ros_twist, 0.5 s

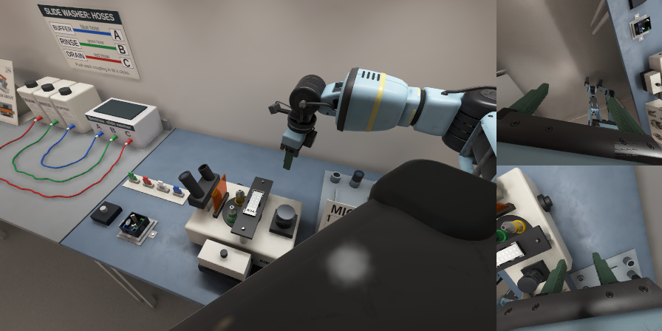R 454 -412 201, 8 0 -100, 47 -88 4, 49. L 348 326 406, 0 -1 -100, 0 -100 1, 110. Base. Head -32 44. Camera 102 -44 652, 61 -38 -69, -53 -85 0

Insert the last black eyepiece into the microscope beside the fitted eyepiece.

right_twist: {linear: {x: -0.071, y: -0.242, z: -0.070}, angular: {x: 0.12, y: -0.14, z: 0.04}}
right_gripper: {position: 0.049}
left_twist: {linear: {x: 0.000, y: 0.000, z: 0.000}, angular: {x: 0.00, y: 0.00, z: 0.00}}
left_gripper: {position: 0.110}
cmd_vel: {linear: {x: 0.000, y: 0.000}, angular: {z: 0.000}}
head: {pan: 0.00, tilt: 0.00}
